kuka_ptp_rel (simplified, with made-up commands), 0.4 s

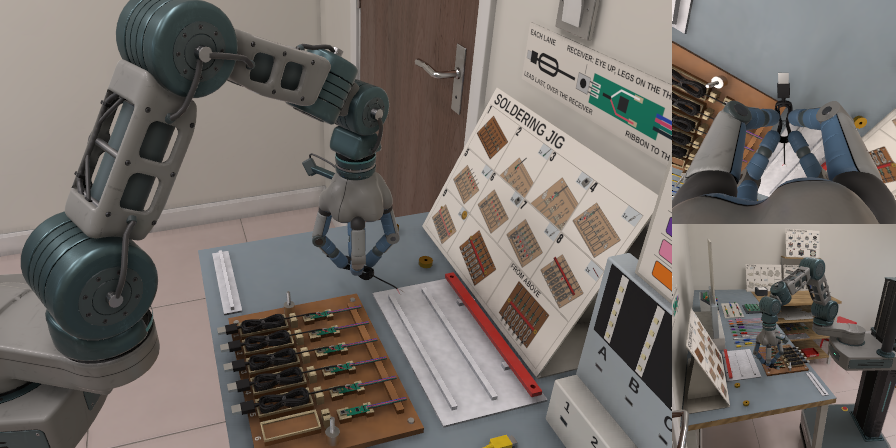R joints 17 -55 26 100 0 54 40, 536 197 885, 0 1 -100, 100 -3 0, 25, tips 0 -22 156, 21 0 156, 0 22 156, -21 0 156. Torso joints 551. Base. Camera 454 -601 1459, 5 84 -53, 100 -7 -2

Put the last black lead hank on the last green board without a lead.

PTP_REL {A1 15.62, A2 -10.69, A3 -9.01, A4 13.65, A5 0.43, A6 -4.79, A7 -25.93}
GRIP(9.8)
